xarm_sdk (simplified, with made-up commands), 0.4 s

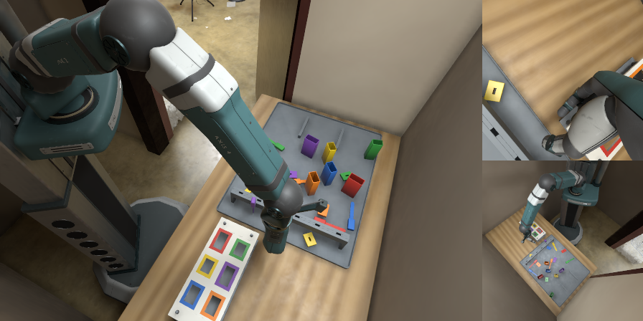R 526 -293 121, 21 57 -79, -32 -73 -61, 20, tips 15 22 125, 15 71 126, 6 43 74. Base. Camera 389 -562 828, 9 58 -81, 99 -15 0
arm.set_servo_cartesian([526.3, -293.0, 120.8, -142.6, 1.8, -22.1])
arm.set_gripper_position(176)
arm.move_thumb(15.2, 22.4, 124.6)
arm.move_index(15.2, 71.2, 125.6)
arm.move_middle(6.3, 43.4, 74.5)
base.move(0.0, 0.0, 0.0)

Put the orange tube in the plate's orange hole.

arm.set_servo_cartesian([586.6, -248.3, 125.1, -152.4, -8.7, 19.0])
arm.set_gripper_position(174)
arm.move_thumb(15.4, 22.1, 124.8)
arm.move_index(15.5, 70.9, 125.9)
arm.move_middle(6.3, 43.4, 74.6)
